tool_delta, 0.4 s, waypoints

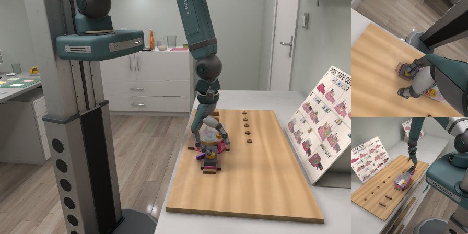R 111 396 783, 55 80 -23, -74 60 32, 52, tips 15 13 125, 25 80 125, 7 80 125. Base. Camera 493, -1 36 93, 100 3 0

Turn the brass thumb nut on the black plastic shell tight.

R496497499501488484507t500500500i501510500m500504501 B500500500
